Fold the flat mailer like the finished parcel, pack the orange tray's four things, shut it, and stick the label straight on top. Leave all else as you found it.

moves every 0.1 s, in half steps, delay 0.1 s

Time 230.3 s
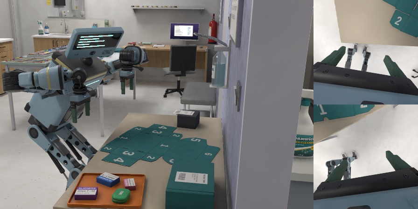C517 R402640651500600501467501406110e326591642 L452626742500600500466500406110e469585817

hold
R500496500 L500496500
R500484500e498486501 L500484500e504506495
R500470500e498472501 L498470501e504502492
R500460500e497462502 L498460501e501490492
R498454501499500498500e498458504 L500452500e497482492
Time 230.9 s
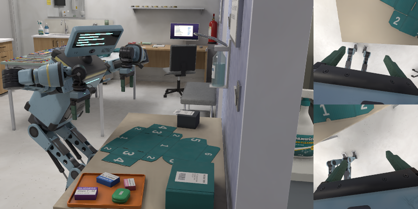C517 R402633651500600501467501406110e326585642 L451620743500600500466500406110e469584816

R500456500e497458502 L499456498499500498500e497478492
R500458500e500456503 L500460500e496474495
R500462500e500458503 L500464500e496472498
R500466500e500462500 L500466500e496472498
R500462500e498458501 L500460500e495468496
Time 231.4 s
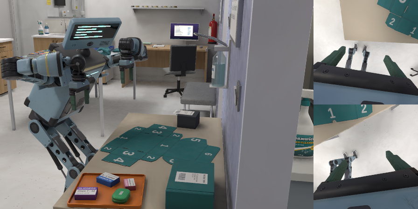C517 R402622651501600500467501406110e325574643 L451608743501600499466499406110e468577815

R500458500e500454503 L500458500e493466498
R500460500e500456503 L500462500e493468498
R500462500e500456503 L500462500e493470498
R500464500e500456503 L500464500e493470498
R500464500e500456503 L500466500e493470498
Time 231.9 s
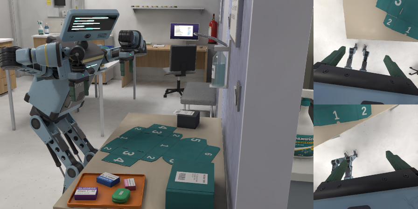C517 R402611651501600500467501406110e325561644 L451597742501600499466499406110e467568814

R500468500e501456502 L500468500e493472498
R502478499501500502500e501456502 L500478500501500502500e493476500
Re503472500 Le497492500
L503504500
hold
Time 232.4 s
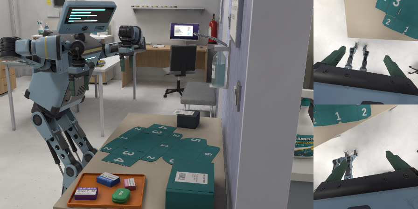C517 R402606651500600501467501406110e325552644 L452593742500600500466500406110e466564814

hold
hold
hold
R500500500 B501499500
B503495499
B505490498
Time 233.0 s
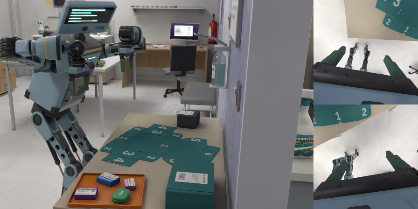C517 R402606651500600501466501406110e325553643 L452593742500600500466500406110e466564813

B508485497
B511481496
B513477495
B514474494
B516471493
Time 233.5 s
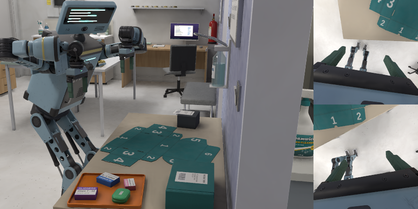C517 R402606638500600501465501406110e325553631 L453593729500600500465500407110e468564799

B517469493
B519466493
B520464492
B520464492
B520464492
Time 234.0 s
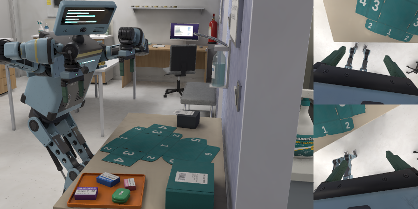C517 R401606616500600501462501407110e324553611 L455593705500600500462500408110e472564774

B520463492
B520464492
B519466492
B518467492
B516470493
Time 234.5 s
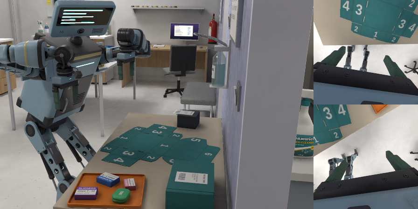C517 R400606592500600501459501409110e322553590 L456593680500600500459500409110e475564748

B515473494
B513476495
B511480496
B509484497
B507488497
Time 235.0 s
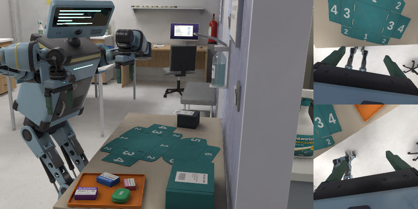C517 R398606576500600501458501409110e321553576 L456593662500600500457500410110e477564732

B504493498
hold
hold
hold
hold
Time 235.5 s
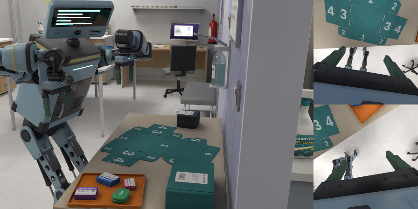C517 R398606573500600501457501410110e320553574 L456593660500600500457500410110e477564729

hold
R500500500500500500460 L458500469487480537460e503494510
R500500500500500500460 L416494443476460572460e508512514
R500500500500500500460 L414474434477448584460e511544505
R500500500500500500460 L426456430481446586460e510572497
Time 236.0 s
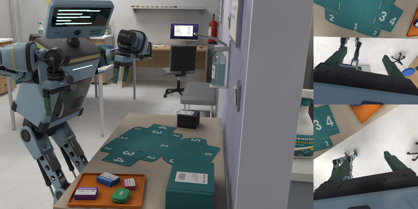C517 R398606573500600501457501410086e320553574 L444592652468594486479478405087e478568730

R500500500500500500465 L445436429487444587464
L465422432492444588500
L492414434497444587500
L514410435502444588500
L540410436505446588500
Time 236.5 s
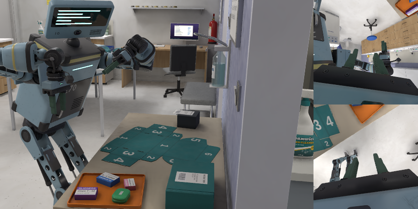C517 R398606573500600501457501410044e320553574 L435572633426545449549483414044e479583730

L562416439508446588500
L584424446509448590500
L603434451509450590500
L622450460511450589500
L632466467512452588500
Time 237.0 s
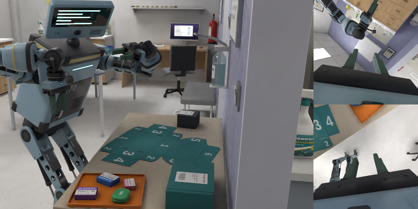C517 R398606573500600501457501410044e320553574 L457551618445493417572546448044e480590733

L638484478511454586500
L632498487510458577500
L585504495505474548500
hold
L504502499
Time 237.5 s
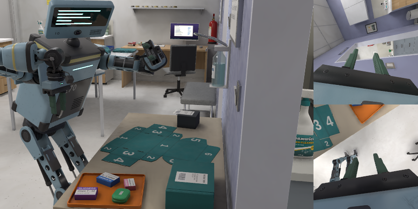C517 R398606573500600501457501410044e320553574 L486548614485478404541587473044e482587738

hold
L510502500501496504500
L557514503505482534500
L608530508507468564500
L628548515507462574500
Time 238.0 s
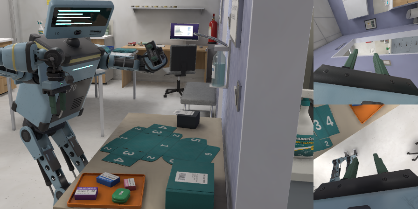C517 R398606573500600501457501410044e320553574 L495551614498479402527594479044e483581742

L627560524508462576500
L618572532510460575500
L608580540509460573500
L599590547508460571500
L585598552509460570500
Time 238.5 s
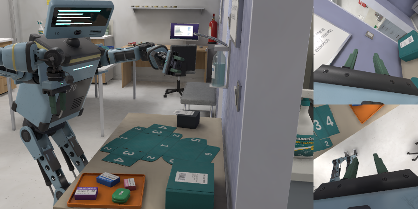C517 R398606573500600501457501410044e320553574 L527570622541501409464592485044e482563746

L567598555510462567500
L551596557511464562500
L535582551508468551500
L520560540506476538500
L512552533505482531500
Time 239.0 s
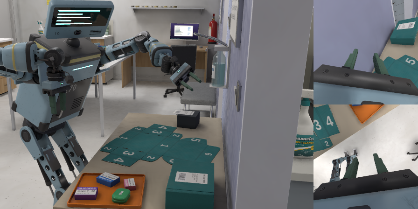C517 R398606573500600501457501410044e320553574 L542595636558537427426561472044e477550741

L511548532506482528500
L508548531506482528500e475472466
L504544532506482528500e485484476
L499544533506482528500e502502499
L498548534506482528500e516520518
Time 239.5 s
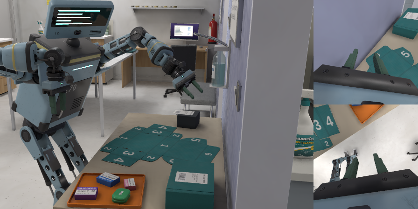C517 R398606573500600501457501410044e320553574 L545607645557555440418542461044e473546736

L496548532506482528500e523532525
L496548532507482527500e525538527
L488562551510474537500e529548536
L471588576514462557500e533564545
L453596592520454567500e528568542
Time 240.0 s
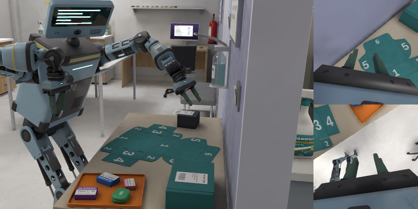C517 R397606573500600501457501410044e320553574 L542623657547577456418519445044e480558745

L442584597522452568500e517546527
L426576599526452570500e510532517
L415556594531454569500e505524511
L437538566524468549500e502518506
L473516527
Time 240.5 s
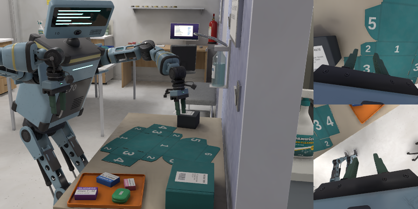C517 R398606573500600501457501410044e320553574 L524643682500599489447491416044e484567751

L495500504502498503500
L500500500
hold
hold
R500502497502502499500
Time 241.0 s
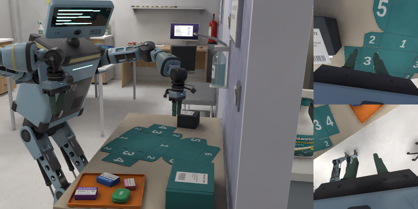C517 R398606573500600501457501410044e320553574 L522644684496600491450491414044e483567751

R500506490503504498500
R500510483505508494500
R500514480507510492500
R501520477510512493500
R504526475513514491500
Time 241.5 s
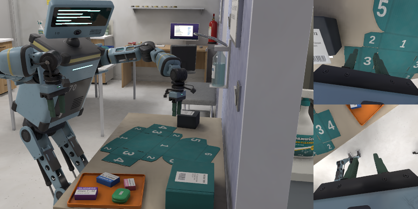C517 R398609569506600507450509414044e318560573 L522644684496600491450491414044e483567751

R508532474515514489500
R514538475515514489500e499566488
R521546477517514490500e509578486
R530554483518514491500e517580485
R540558490518512491500e526576488
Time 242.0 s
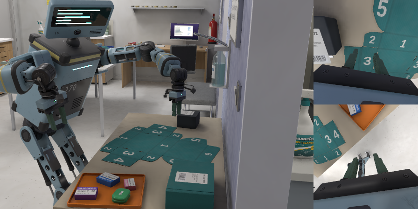C517 R403621562517596521441527424044e319579569 L522644684496600491450491414044e483567751

R552562499520508493500e539574489
R563560508520504493500e555576490
R573558518518500494500e564570493
R583560528516498498500e578562495
R593552539512494499500e590552498
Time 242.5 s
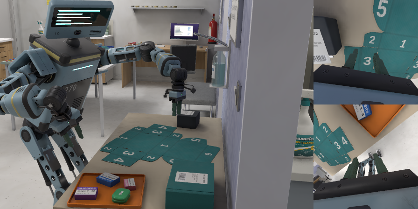C517 R421637566523590538441543432044e336599567 L522644684496600491450491414044e484567751

R600542548508490501500e598542502
R603534556504488502500e606528506
R601524560500486503500e607514511
R599514561495486504500e606500516
R595506562491486504500e607490521
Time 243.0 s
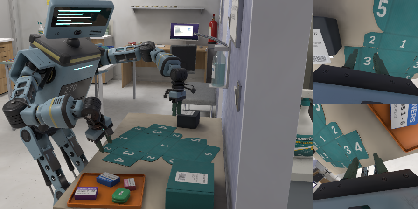C517 R449646581515589542448544426044e365606570 L522644684496600491450491414044e483567751

R590498558486484505500e602480524
R582492554484484505500e595472527
R574484550482486503500e584466530
R565478541480488503500e575462532
R556478536478488501500e567460530
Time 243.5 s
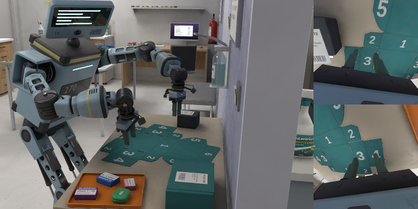C517 R471643596506595529458529414044e391598578 L522644684496600491450491414044e484567751

R551476529480490500500e557460530
R544476522480492500500e550464531
R534478520483494500500e539468526
R528482514486496501500e528470522
R522484509489496498500
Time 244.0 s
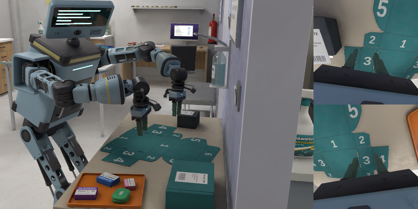C517 R482637602504599512464513408044e404588585 L522644684496600491450491414044e484567751

R512488506492498499500
R504494502
R503498500
hold
hold
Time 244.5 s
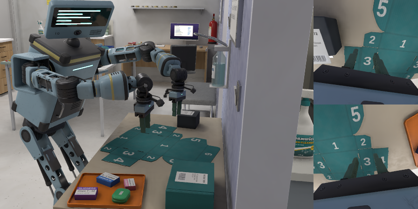C517 R484635603504600509465510407044e406586587 L522644684496600491450491414044e484567751

hold
R502552496500498500500 L504536495
R507602492 L506572488
R508626491 L508588484501500502500
R508614491e506548518 L510580483e496552464
R503596498e506538518 L503572488e494546468
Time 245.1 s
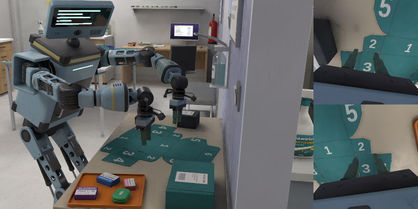C517 R486656601504600509466510407044e407598590 L524659681495600492450490414044e484579744

R503572500 L501558492e493540478
R503550500 L499544496e495530486
R502530499 L500528500
R500514500 L500514500
L500516500
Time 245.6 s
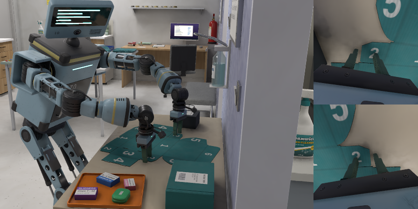C517 R486670601505600508466509407043e408602594 L524670680496600491450491414044e482585740

hold
hold
R502512506 L498512497
R504510509 L497510492
R505508514 L495508486
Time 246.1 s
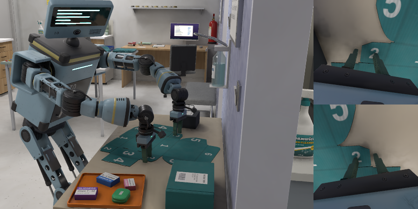C517 R486670601504600507466508406044e409602594 L524670680497600493450492414044e482585739

R509506518 L493506483
R509504523 L490504480
R507502520 L491502482
R505502514
hold
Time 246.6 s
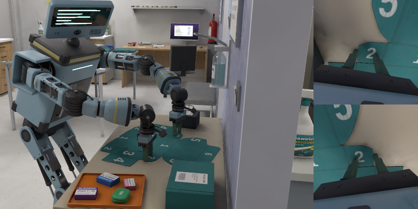C517 R487670603503600507465508407045e409602595 L523670678496600493450493414045e482585738

hold
R504500512504500495500 L495500489494502499500
R502496513501500492500 L493498490492502496500
R502492513499500486500 L493494490488500491500
R505488514497500480500 L493490490487500485500e510478540
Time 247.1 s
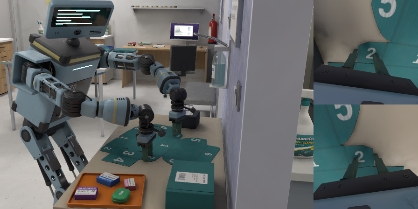C517 R487669603509599505465508407045e406602591 L523670678501600490450492414045e483583742

R505486514494500475500 L492486489485500479500e509476543
R505484514493502473500 L492484486482498479500e508478541
R507478517496504478500 L493478483484496482500e505480531
R509476518498508484500 L490476483489492488500e503486518
R514470522502510489500 L491470477492490496500e500484503
